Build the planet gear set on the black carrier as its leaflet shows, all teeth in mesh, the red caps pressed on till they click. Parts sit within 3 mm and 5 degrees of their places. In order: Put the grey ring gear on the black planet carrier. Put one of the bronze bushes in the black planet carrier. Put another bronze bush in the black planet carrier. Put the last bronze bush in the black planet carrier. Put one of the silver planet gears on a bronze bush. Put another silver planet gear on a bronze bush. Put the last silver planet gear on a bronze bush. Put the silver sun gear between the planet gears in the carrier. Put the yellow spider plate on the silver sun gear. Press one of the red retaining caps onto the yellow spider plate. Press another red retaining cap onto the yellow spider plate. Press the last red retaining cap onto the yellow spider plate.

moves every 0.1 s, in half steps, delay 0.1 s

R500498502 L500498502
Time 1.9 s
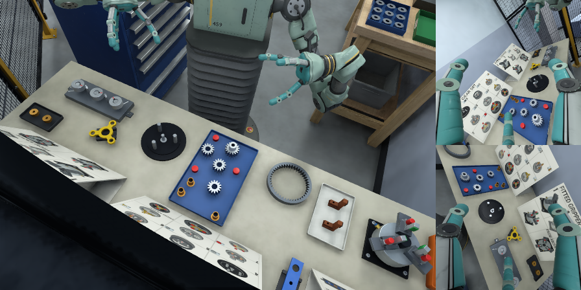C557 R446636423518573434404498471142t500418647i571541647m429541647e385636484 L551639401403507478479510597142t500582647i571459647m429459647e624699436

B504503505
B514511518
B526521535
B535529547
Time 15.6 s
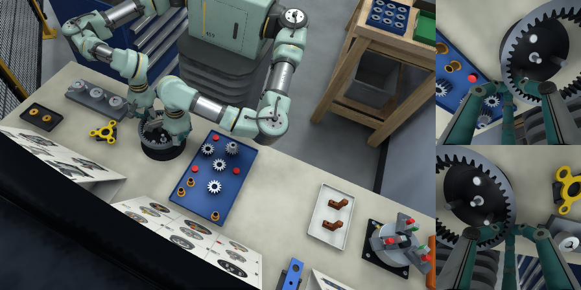C557 R452701406500600500426500567007t500484647i508507644m495507644e400653452 L482701383501600500417500556007t500518646i504494643m492495645e549653367

R508514493 L502512498i489518487m505514494
R508528493 L502528496
R508538493 L502538498
R506542496 L502542500
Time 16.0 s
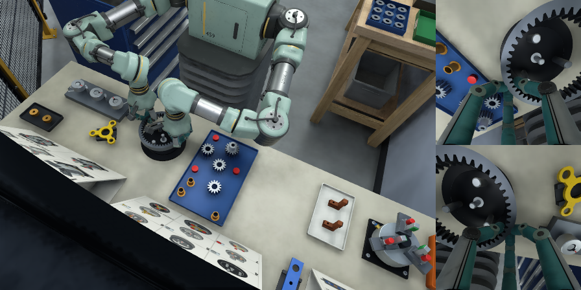C557 R452705405500600500426500567007t500484646i508507644m495507644e401656452 L482705382501600500417500555007t500518646i504494643m492495645e550655367

R504538498 L500538502
R504530498 L498528502e500516504
R504520500 L498520504e498506502
R504510500 Le498498500
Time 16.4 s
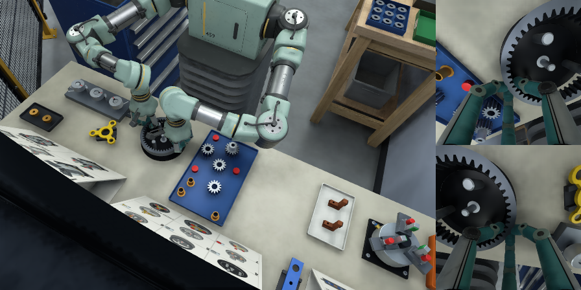C557 R452712405500600500426500567007t500484646i508507644m495507644e402660453 L482712382501600500417500556007t500518646i503494643m492495645e551659368

hold
L498496502
hold
hold
hold
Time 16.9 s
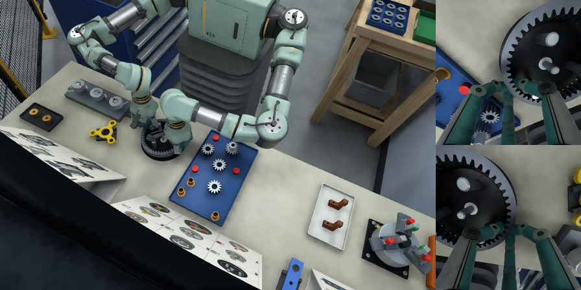C557 R452713405500600500426500567007t500484646i508507644m495507644e402660453 L482713382501600500417500556007t500518646i503494643m492495645e551659368

R506496500 L500496504
R506500500 L502500504
R508504499 L502504504
R506506500 L500506504
R506506500 L500506502
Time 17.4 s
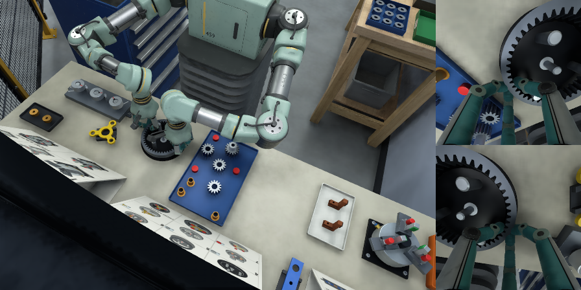C557 R452714405500600500426500567007t500484646i508507644m495507644e402661453 L483714382501600500417500556007t500518646i503494643m492495645e551659368

R504506500 L498506502
R504504500 L498504504t501480489i490518488m505513494
R504502500
L500498504
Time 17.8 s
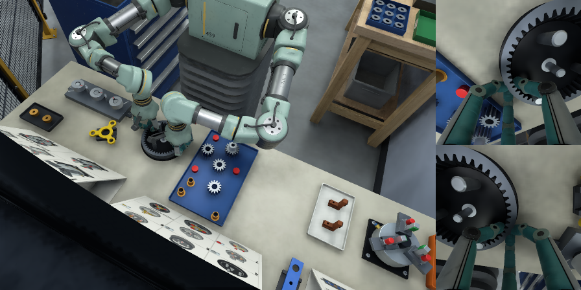C557 R453716405500600500426500567007t500484646i508507644m495507644e402662453 L483716382500600500417500556007t500518646i504494643m492495645e551660368

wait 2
R504496500t500512494i495493496m502494497 L500496504t500489495i493507494m503506497
Rt500500501i499500500m501500500 L500494504t500499500i499500500m501500500
R504494500t500498500i501500500m499501500 Lt500502500i501499500m499499500
R504490500t500497500i503500500m497500500 L500490502t500503500i503500500m498500500
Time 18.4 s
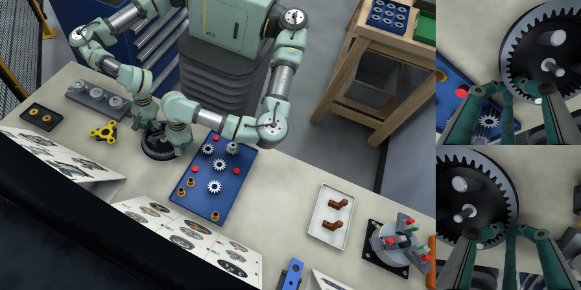C557 R453715405500600500426500567011t500483647i509509645m495509645e402662453 L483716382500600500417500556010t500519646i504492644m491493646e551660368

R502480500t500496499i504500499m496500499 L500480502t500504499i504500499m497500499
R502464500t500492499i508502500m488503500 L500464502t500508500i513496501m490496500
R502438502t500485500i519507501m478508501 L502438500t500511501i521492502m483492500
R500414502500500502500t500479500i524512501m472512501 L505420492500498500500t500507501m484492501
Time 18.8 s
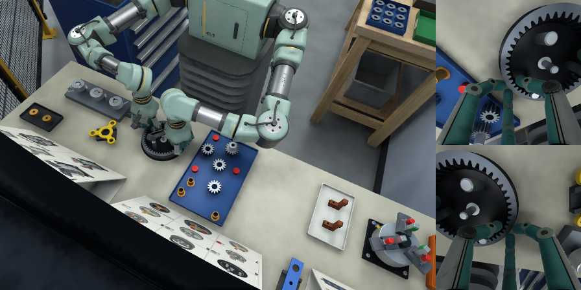C557 R453710405500600500425500567028t500474646i517511645m484512645e402659452 L482710382500600500417500556028t500527646i515489645m482490646e551657367

R486396505496500504500t500479500i523512501m475512501e489434493 L517418465500496500500i511496502m491495501
R466390506491500509500t500486500m485508501e480428507 L529432436500494500500
R436408509483500515500 L539456409500492500500
R411432511479500520500 L543478401500492502500m501500500
